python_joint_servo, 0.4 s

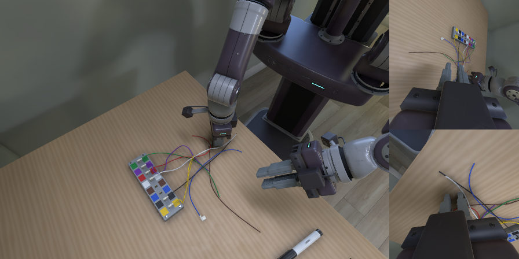R joints -15 38 15 84 0 44 -123, 500 -69 812, -1 0 -100, 67 75 -1, 19. L joints 9 21 24 87 70 46 -63, 578 116 950, 46 -61 -65, -22 -78 59, 17. Torso joints 591. Camera 811 126 1423, -40 -37 -84, -67 74 -1
right.servo_j([-0.264, 0.659, 0.263, 1.457, 0.004, 0.770, -2.151])
right.gripper.move(0.019)
left.servo_j([0.151, 0.371, 0.416, 1.513, 1.228, 0.796, -1.102])
left.gripper.move(0.017)
torso.move(0.591)

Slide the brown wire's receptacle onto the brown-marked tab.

right.servo_j([-0.258, 0.693, 0.249, 1.414, 0.008, 0.790, -2.159])
left.servo_j([0.151, 0.372, 0.415, 1.511, 1.227, 0.797, -1.100])
